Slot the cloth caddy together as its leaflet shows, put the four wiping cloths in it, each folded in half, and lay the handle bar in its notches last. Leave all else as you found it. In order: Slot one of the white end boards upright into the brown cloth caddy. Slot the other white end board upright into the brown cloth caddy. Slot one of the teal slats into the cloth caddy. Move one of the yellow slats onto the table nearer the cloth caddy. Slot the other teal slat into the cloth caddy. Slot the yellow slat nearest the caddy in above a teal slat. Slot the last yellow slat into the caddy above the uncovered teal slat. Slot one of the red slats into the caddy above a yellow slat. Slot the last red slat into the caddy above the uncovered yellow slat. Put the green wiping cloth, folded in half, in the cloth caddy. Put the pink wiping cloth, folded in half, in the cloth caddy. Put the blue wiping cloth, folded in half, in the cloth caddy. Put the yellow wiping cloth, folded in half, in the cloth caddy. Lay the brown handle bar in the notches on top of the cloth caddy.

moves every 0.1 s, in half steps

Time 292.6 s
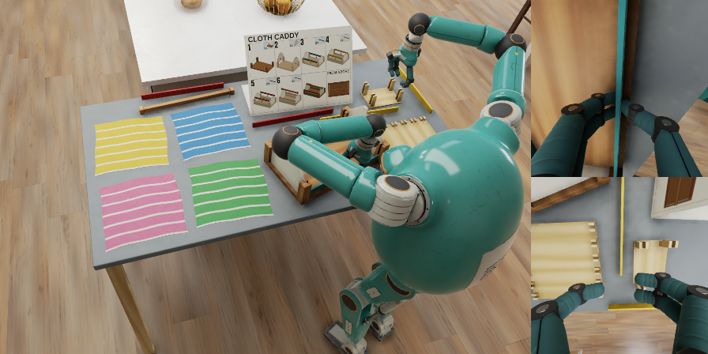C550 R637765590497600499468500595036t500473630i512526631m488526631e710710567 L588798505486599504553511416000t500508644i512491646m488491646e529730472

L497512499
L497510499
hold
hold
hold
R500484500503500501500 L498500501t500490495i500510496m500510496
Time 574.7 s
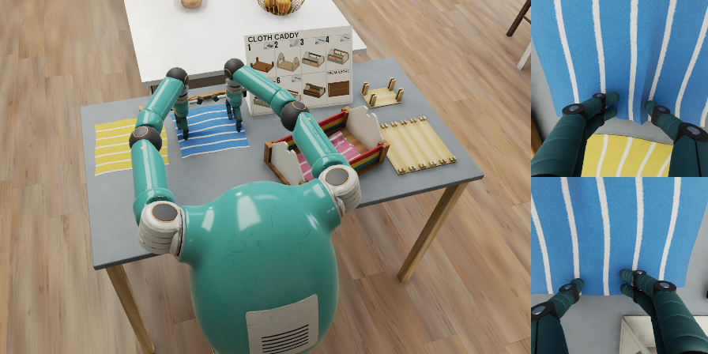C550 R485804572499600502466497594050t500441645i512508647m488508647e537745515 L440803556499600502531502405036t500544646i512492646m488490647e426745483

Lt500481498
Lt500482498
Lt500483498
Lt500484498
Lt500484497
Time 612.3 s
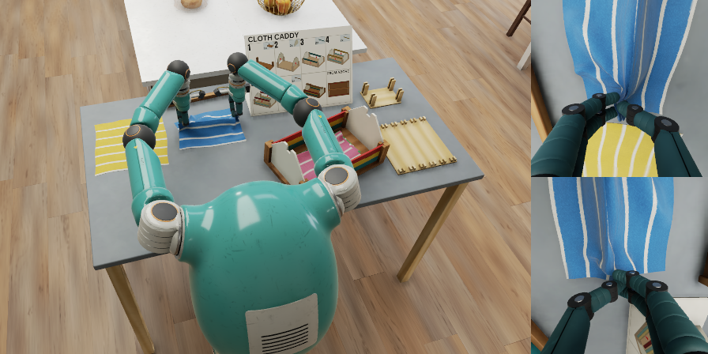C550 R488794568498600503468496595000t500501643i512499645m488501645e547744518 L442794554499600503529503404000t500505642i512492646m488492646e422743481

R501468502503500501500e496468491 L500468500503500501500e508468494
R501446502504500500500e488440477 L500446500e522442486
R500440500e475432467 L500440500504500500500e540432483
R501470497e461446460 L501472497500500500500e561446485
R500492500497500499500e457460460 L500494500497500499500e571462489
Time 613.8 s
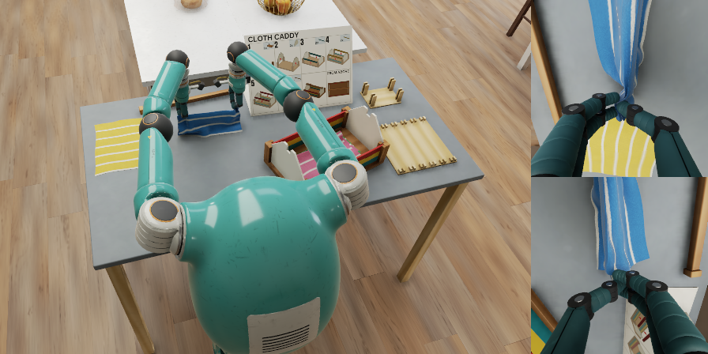C550 R488784568498600503468496595000t500501643i512499645m488501645e538729509 L442784554498600503529503404000t500505642i512492646m488492646e437728478

R502490499 L504488498
R503482497 L503482497
R505474496 L504476494
R507470495499500498500 L506470493499500498500
R506468493 L508468492
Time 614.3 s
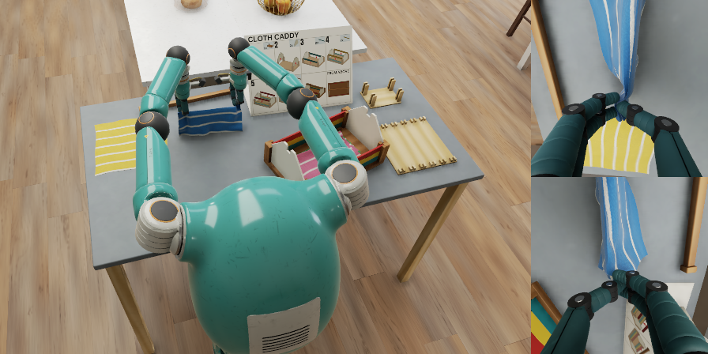C550 R489779567499600503468497595000t500501643i512499645m488501645e540727510 L444778553499600503529503404000t500505642i512492646m488492646e434726478

R506468493 L508468492
R507468495 L506468493
R507466495 L506468493
R506466493 L506468493500498500500
R506468493 L508468492
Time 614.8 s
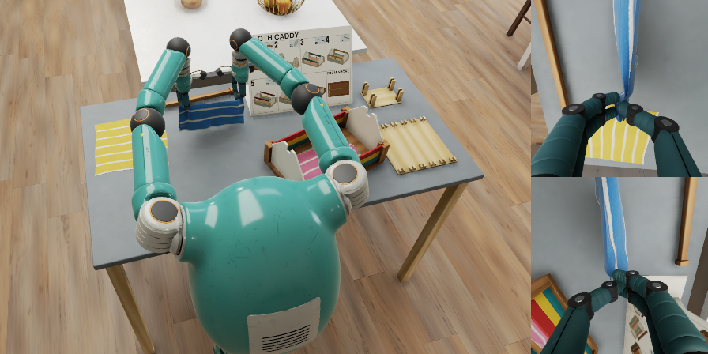C550 R491770565499600503468497595000t500501643i512499645m488501645e543723511 L445769551499600503530503405000t500505642i512492646m488492646e432722477

R506470493 L508468492
R507470495 L508470494
R507472495 L507472495
R505478496 L505478496
R502488499 L501488497
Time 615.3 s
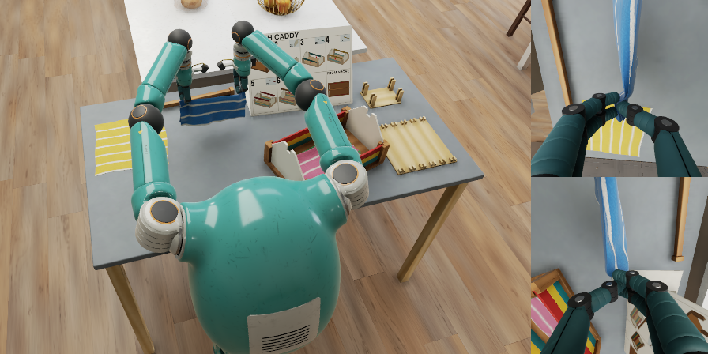C550 R493762564499600503468497595000t500501643i512498645m488501645e546720511 L447762550499600503530503405000t500505642i512492646m488492646e431719477

R500496500 L499496498
hold
hold
hold
hold
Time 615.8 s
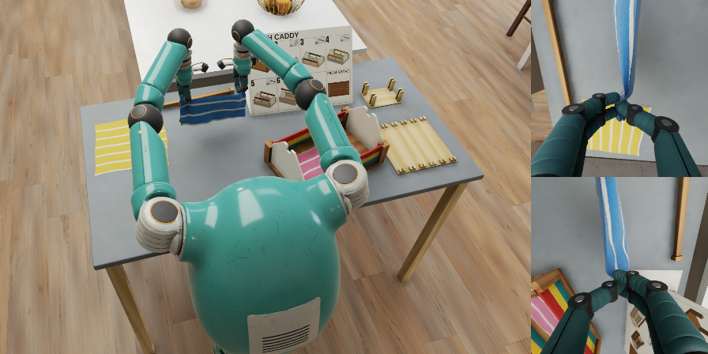C550 R493762564499600503468497595000t500501643i512498645m488501645e545720511 L447761550499600503530503405000t500505642i512492646m488492646e431719477

L500500500
hold
L500500500502500499500
hold
L500500500
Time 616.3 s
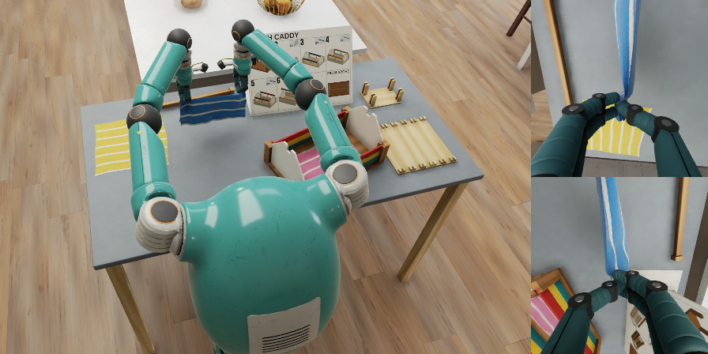C550 R493762564499600503468497595000t500501643i512498645m488501645e545720511 L447761550499600504530504405000t500505642i512492646m488492646e430719476

hold
hold
hold
hold
hold
hold
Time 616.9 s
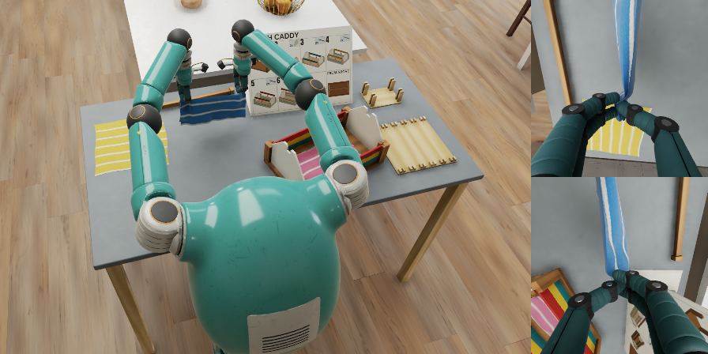C550 R492762564499600503468497595000t500501643i512498645m488501645e545720511 L447761550499600504530504405000t500505642i512492646m488492646e430719477

R502498499 L502498499
R502496499 L503494497
R507490495 L507486491
R509480492500498500500 L512478486500498500500e489486496
R514472487 L518468481
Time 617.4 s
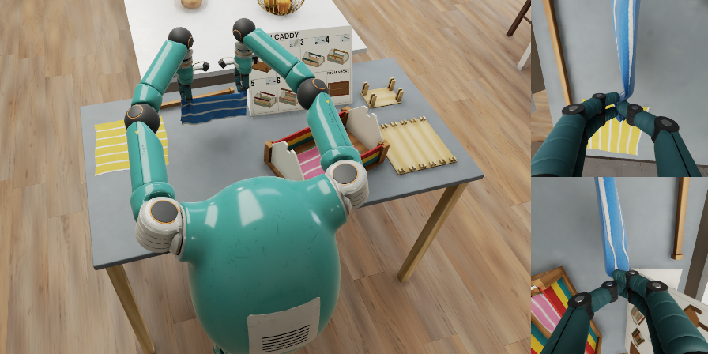C550 R494760563499600503468497595000t500501643i512498645m488501645e548719511 L449758548499600503530504405000t500505642i512492646m488492646e429718476

R519466483500498500500 L521460478500496500500
R521464482500496500500 L523460477
R519462483e529480503 L523460477500496500500
R519462483500498500500e529472501 L521460478e493474494
R521462482498498501500e530470498 L523460477500498500500e494466492
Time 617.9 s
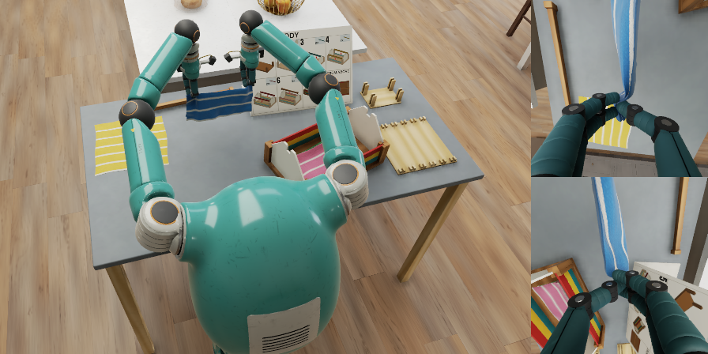C550 R499751559499600504466496594000t500501643i512498645m488501645e556714512 L454749542499600504533504406000t500505642i512492646m488492646e426713475

R521460482498496501500e529466496 L524458474500498500500e496462491
R521462482e526466495 L522462475499496498500e496464491
R521464482500496500500e528466494 L524464474499496498500e498464490
R523464482500496500500e532466493 L526466474500496500500e498464490
R525470478500496500500e535468491 L529470470500496500500e497466488
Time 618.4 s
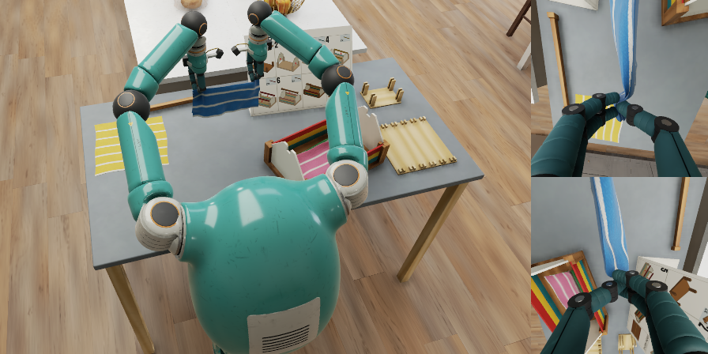C550 R505739554499600504462496592000t500501643i512498645m488501645e564705511 L462737535499600504536504407000t500505642i512492646m488492646e425702472

R528474475498496501500e537472490 L531476467500496500500e497468488
R530474474498496501500e540470487 L533474466500496500500e499464487
R530480474499496498500e540472487 L533480466497494499500e502466488
R530478474500494500500e539470485 L531480467499494498500e502474490
R530476474e539470483 L531476467500496500500
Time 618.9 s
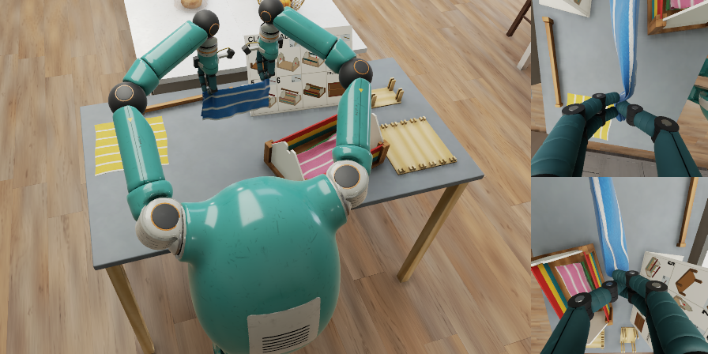C550 R513732547499600503458496591000t500501643i512498645m488501645e575697507 L470731526498600504541504409000t500505642i512492646m488492646e425694469

R529476472498496501500e537478484 L533474466500496500500
R529482472497494499500 L533482466497496499500e507476491
R530476474500494500500 L531478467499496498500e509462485
R532478473500496500500e536484482 L533482466500494500500
R533486470500496500500e537480480 L535490465500494500500
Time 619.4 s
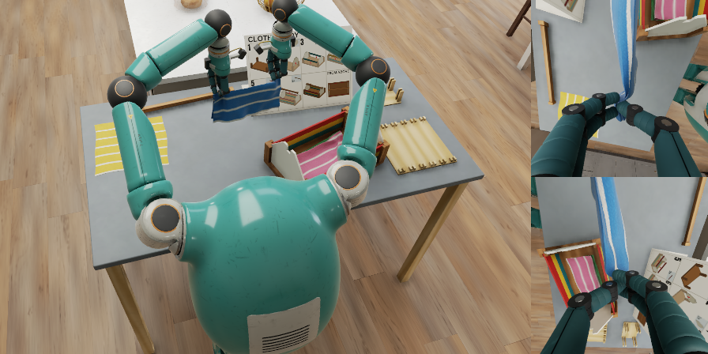C550 R522726540498600503454496589000t500501643i512498645m488501645e585692503 L480725516498600503545504411000t500505642i512492646m488492646e427687466

R533490470500494500500e539484479 L535492465500496500500
R533494470498494501500 L534494463499496498500
R533498470497494499500 L536498463497494499500
R533498470499494498500 L536498463498494501500
R534498468500494500500 L536498463500496500500
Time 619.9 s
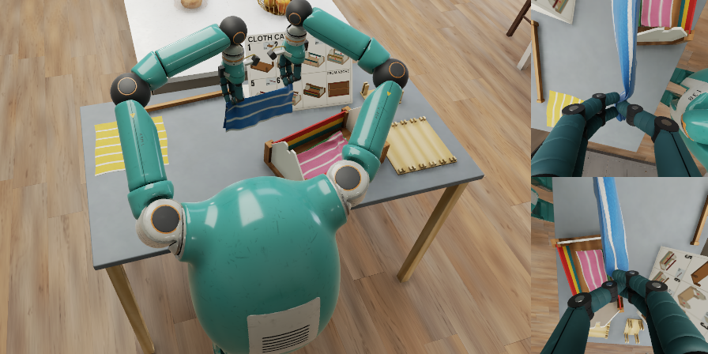C550 R531724532498600503449497586000t500501643i512498645m488501645e596690498 L490724506498600503549503413000t500505642i512492646m488492646e430684465

R534498468498494501500 L536496463499496498500
R535498470 L536496463499494498500
R533498470499496498500 L537498464500494500500
R531498471499494498500 L535498465500496500500
R526498475 L530498469498496501500
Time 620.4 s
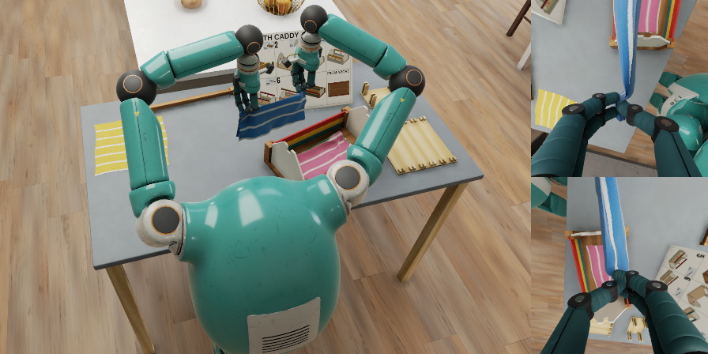C550 R541724524499600503445497583000t500501643i512498645m488501645e606691493 L500723496498600503553504415000t500505642i512492646m488492646e434681465

R520498481498496501500 L522500475497496499500
R511500491 L513500486
R506500498 L507498495
hold
L500500500
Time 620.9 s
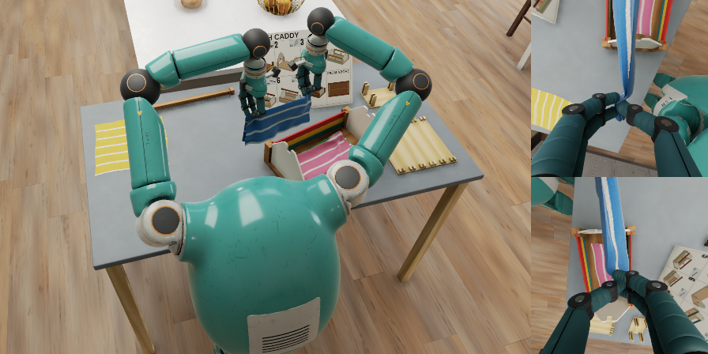C550 R544723521498600502443497582000t500501643i512498645m488501645e609692491 L503723493499600502555502416000t500505642i512492646m488492646e436680465

hold
hold
hold
hold
hold
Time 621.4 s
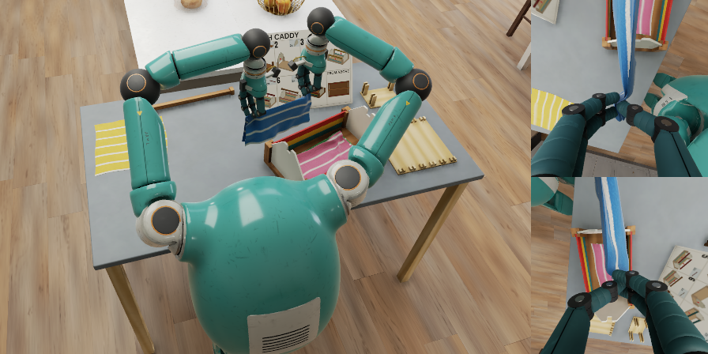C550 R544723521498600502444498582000t500501643i512498645m488501645e609692491 L503723493499600502555502416000t500505642i512492646m488492646e436681465

hold
hold
hold
hold
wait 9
B500499500
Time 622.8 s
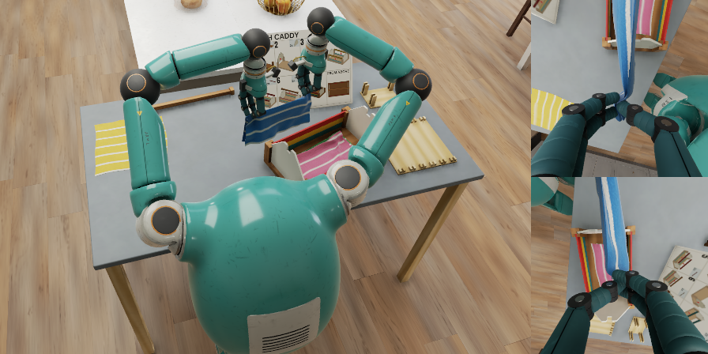C550 R544723521498600502443498582000t500501643i512498645m488501645e609692491 L503723493499600502555502416000t500505642i512492646m488492646e436681465

B499496500
B498491500
L502500499501500502500 B497486499
B495481499
B494476499
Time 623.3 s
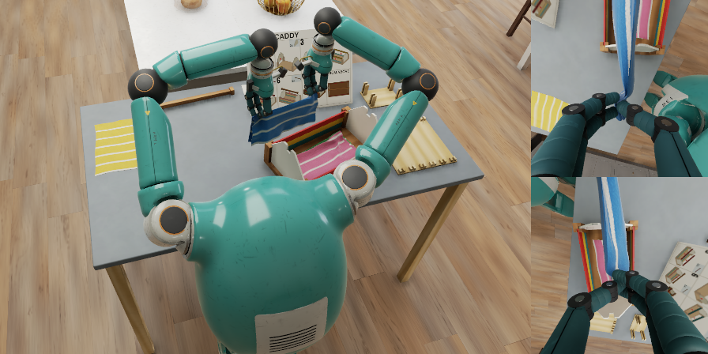C550 R550723521498600502444498583000t500501643i512498645m488501645e615692491 L509723493498600502554503416000t500505642i512492646m488492646e442680465

B493472499
R502500499 B493470499
B492467499
B492465498
B491464498
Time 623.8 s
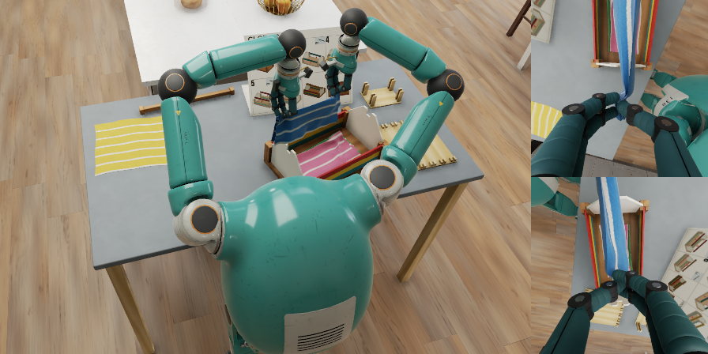C550 R568723522498600502444498583000t500501643i512498645m488501645e633692491 L527723494498600502554503416000t500505642i512492646m488492646e460680467

B491465499
B492465499
B492467499
B493469498
L500500500 B494473499
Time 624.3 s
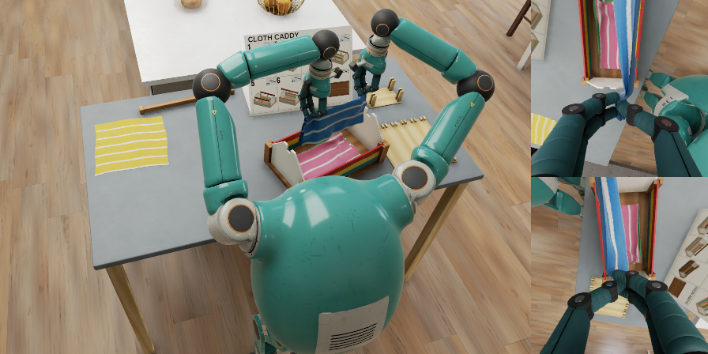C550 R586723523498600502444497583000t500501643i512498645m488501645e653692492 L546723495498600502554503416000t500505642i512492646m488492646e480680468

B494476499
B495480499
B496485499
B498491500
hold
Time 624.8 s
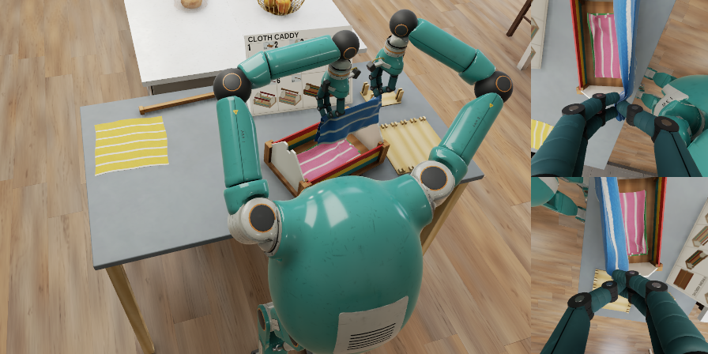C550 R599723523498600502445497583000t500501643i512498645m488501645e664692492 L558723495498600503553503415000t500505642i512492646m488492646e490680468

hold
hold
hold
hold
hold
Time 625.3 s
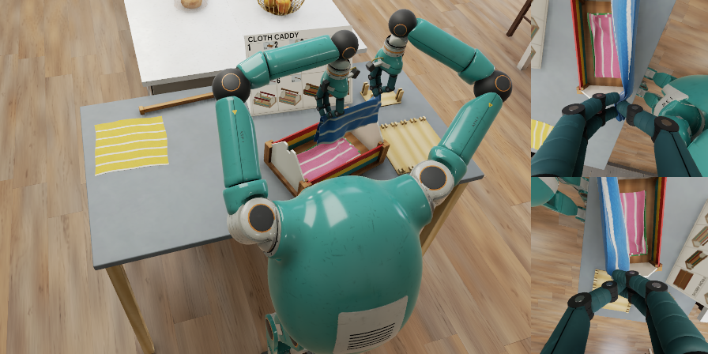C550 R598723523498600502445498583000t500501643i512498645m488501645e663692492 L557723495498600503553503416000t500505642i512492646m488492646e490680468

hold
hold
hold
hold
hold
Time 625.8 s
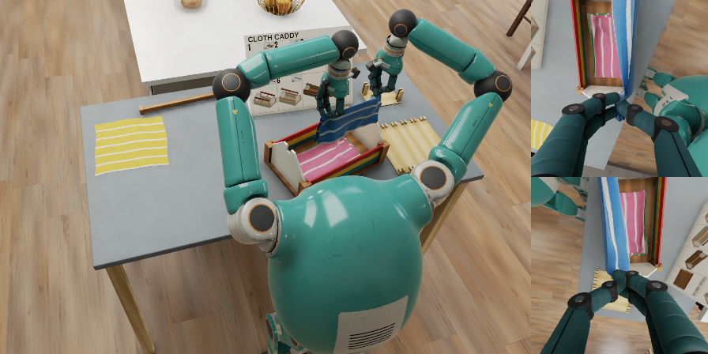C550 R598723523498600502445497583000t500501643i512498645m488501645e664692492 L558723495498600503553503416000t500505642i512492646m488492646e490680468

hold
hold
hold
hold
hold
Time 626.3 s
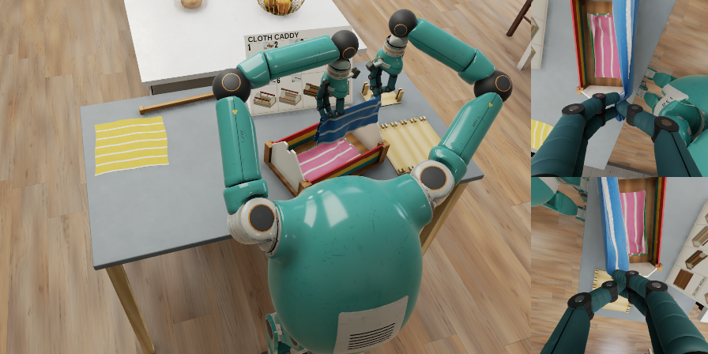C550 R598723523498600502445497583000t500501643i512498645m488501645e664692492 L558723495498600503553503416000t500505642i512492646m488492646e490680468

hold
hold
hold
hold
hold
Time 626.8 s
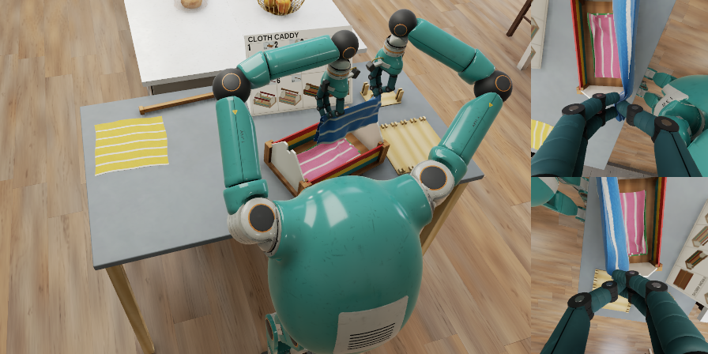C550 R598723523498600502445498583000t500501643i512498645m488501645e664692492 L558723495498600503553503416000t500505642i512492646m488492646e490680468

hold
L500502500
R500504500 L500504500
R500512500 L498514501
R500520500 L499524503
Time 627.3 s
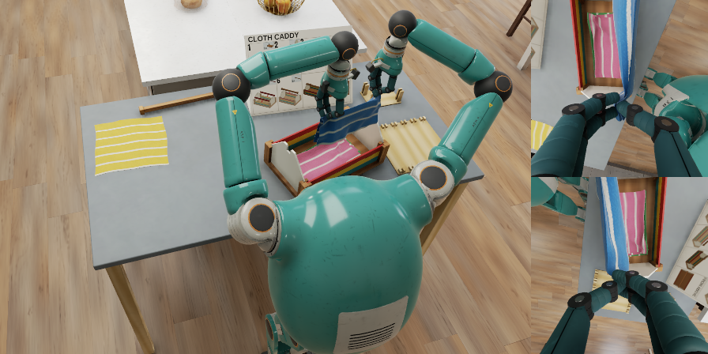C550 R598725523498600502445497583000t500501643i512498645m488501645e664692492 L557725495498600503553503416000t500505642i512492646m488492646e490681469

R501528502 L499532503
R501532502 L499538503
R498536501 L497540503
R498536501 L497540503
R499536503 L499540503497500499500
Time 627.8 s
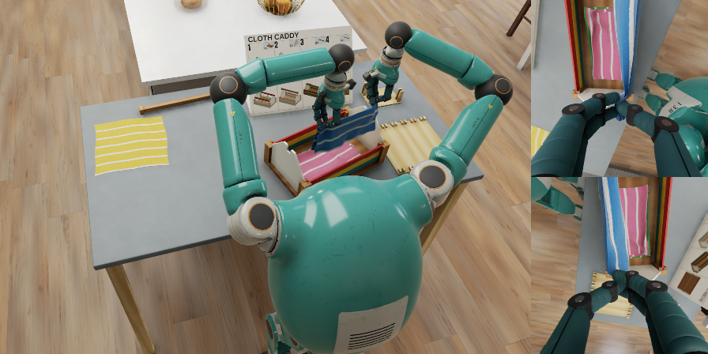C550 R598733523498600502445497583000t500501643i512498645m488501645e666695492 L557735496498600502553503416000t500505642i512492646m488492646e488686471

R500536500 L499540503
R500538500499500498500 L499540503
R500538500 L499538503
R498536501 L497540503
R500534500 L499540503
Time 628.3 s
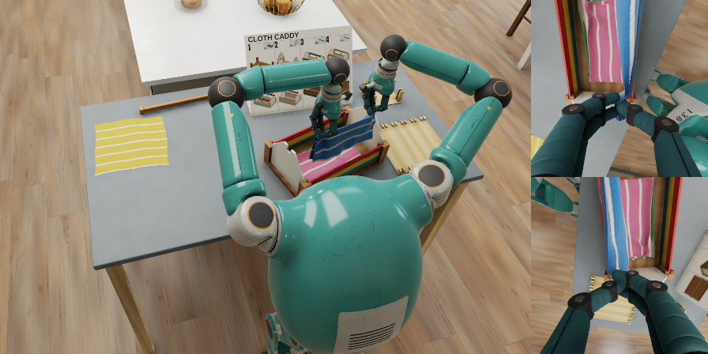C550 R598744523499600502445498583000t500501643i512498645m488501645e667699493 L557746497499600501553502415000t500505642i512492646m488492646e486692474

R502536499 L500540500
R503536497498502501500 L501538497e498512505
R504536494e507506497 L503540497499502498500e498514505
R504536494e507504495 L503540497
R502532495 L501538497
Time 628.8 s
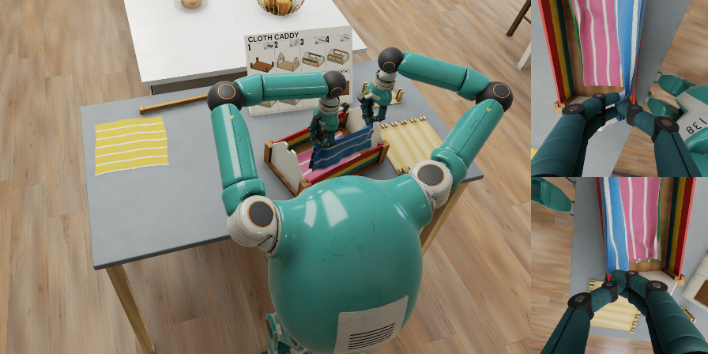C550 R599754522499600501445499584000t500501643i512498645m488501645e669701492 L557757497499600501553501415000t500505642i512492646m488492646e485696475

R502534495500502500500 L503538497
R504532494 L501536497498502501500
R503522497 L501526497
R501512497 L502516499
R500506500 L502508499
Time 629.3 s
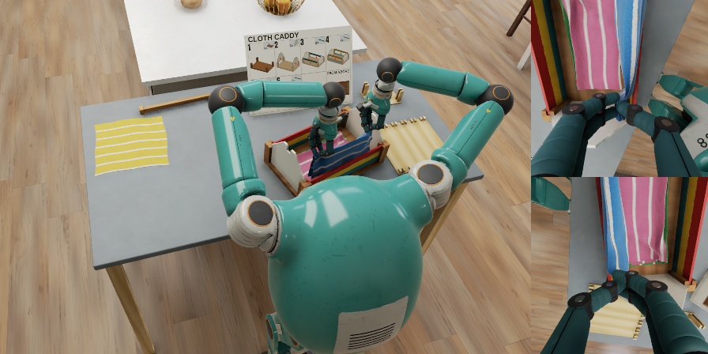C550 R599761521499600501446499584000t500501643i512498645m488501645e670703492 L557765496499600500552501414000t500505642i512492646m488492646e486701477

R500502500 L500502500
hold
hold
hold
hold
hold
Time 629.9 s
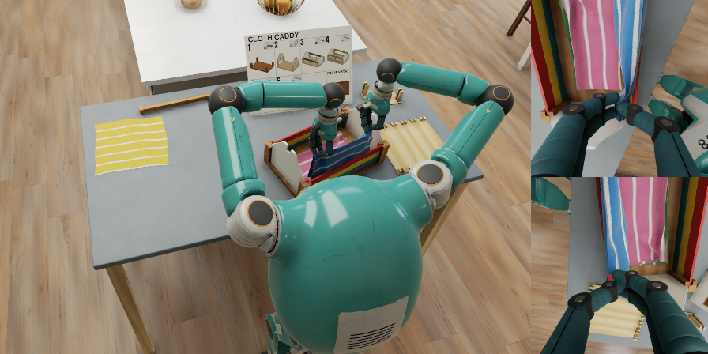C550 R599761521499600501446499584000t500501643i512498645m488501645e670703492 L557765496499600500552501414000t500505642i512492646m488492646e486701477

R498498501 L497498499
hold
L500500500
hold
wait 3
R500502500
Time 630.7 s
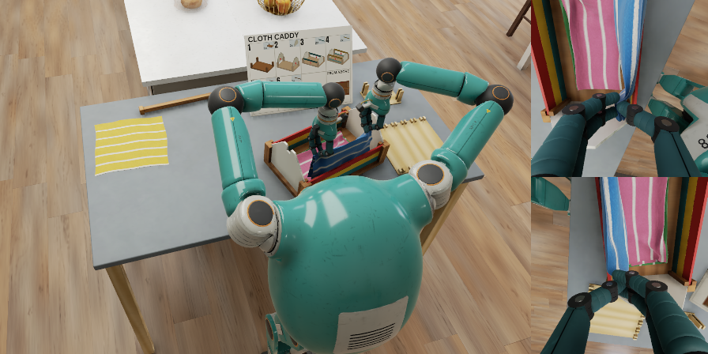C550 R599761521499600501446499584000t500501643i512498645m488501645e670703492 L557765496499600500552501414000t500505642i512492646m488492646e486701477

R502504499499500498500 L500502500
R502510499 L500508500
R502516499 L500514500
R501522497 L502518499
R502524499 L503522501
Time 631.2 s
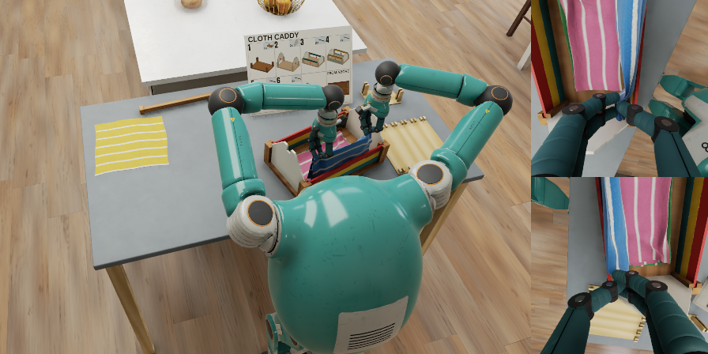C550 R599764521500600501446499584000t500501643i512498645m488501645e670704493 L557768496499600500552501414000t500505642i512492646m488492646e486702477

R499524503 L501524502
R498524505 L499522503
R495524509 L496520506502498499500
R492522512 L495520509
R491518515501500502500 L492518512
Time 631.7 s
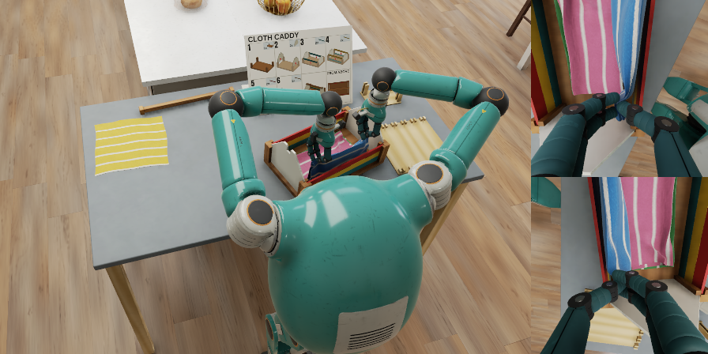C550 R598771523500600501446499584000t500501643i512498645m488501645e669707494 L557774497499600501553501415000t500505642i512492646m488492646e485706478

R489516516 L491518515501500502500
R490516517 L490516517503498501500
R489516520502498499500 L489514516
R488514518 L489512516
R488514518 L488514518501498502500
